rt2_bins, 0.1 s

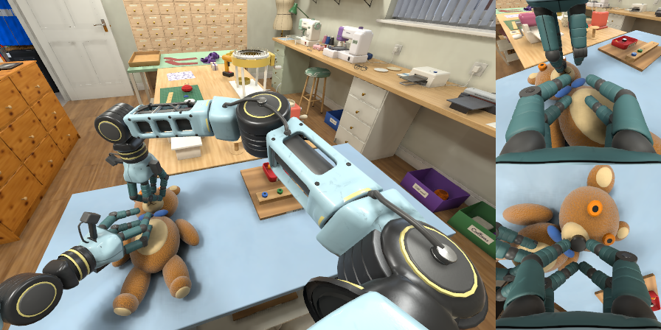R 574 -147 123, -4 -3 -100, 54 -84 0, 19, tips 19 -18 131, 19 18 131, -19 7 128, -19 -7 127. L 523 -85 116, 39 -86 -34, -91 -42 0, 19, tips 19 18 131, 19 -18 131, -19 -18 131, -19 18 131. Base. Head -44 39. Camera 115 -59 553, 55 -54 -64, -70 -72 0

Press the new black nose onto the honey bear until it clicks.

0 128 128 126 128 128 128 245 128 128 128 128 128 128 128 128 128 128 128 128 128 128 128 128 128 128 210 128 128 128 128 128 128 128 128 128 128 128 128 128 128 128 128 128
